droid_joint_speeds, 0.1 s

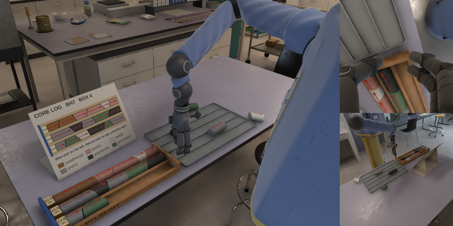R joints 95 46 -119 129 -69 -15 35, 550 -231 113, 4 -1 -100, -70 71 -3, 48, tips 0 -36 177, 15 34 178, -15 34 178. Torso joints 757. Base. Camera 102 650 857, 42 -75 -51, -87 -49 0

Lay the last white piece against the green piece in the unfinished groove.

[0.00, 0.49, -0.09, 0.11, 0.02, -0.10, -0.15, 0.69, 0.000, 0.000, 0.000, 0.000, 0.000, 0.000, 0.000, 0.000, 0.000, 0.025, 0.000, 0.000, 0.00]
